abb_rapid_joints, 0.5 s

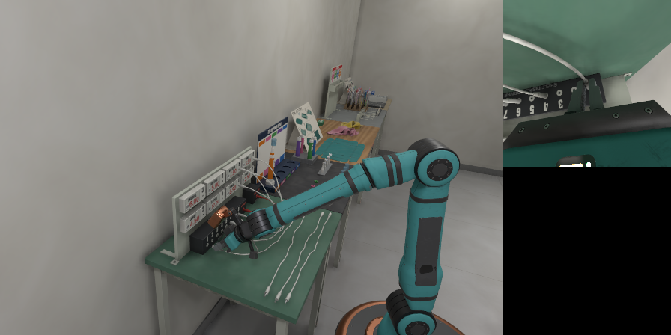R joints -8 3 120 -52 19 65, 776 47 41, 72 -16 -68, 22 98 0, 9. Base. Camera 470 1011 795, 18 -90 -39, -97 -22 5
MoveAbsJ [-8.4,2.6,119.9,-52.1,19.4,65.2], vmax, fine, tool0;
g_MoveTo 9.1;
Set_base [0.0,0.0,0.0];

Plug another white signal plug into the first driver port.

MoveAbsJ [-8.3,3.5,118.7,-51.8,20.5,65.2], vmax, fine, tool0;
g_MoveTo 0.3;
Set_base [0.2,0.0,0.0];
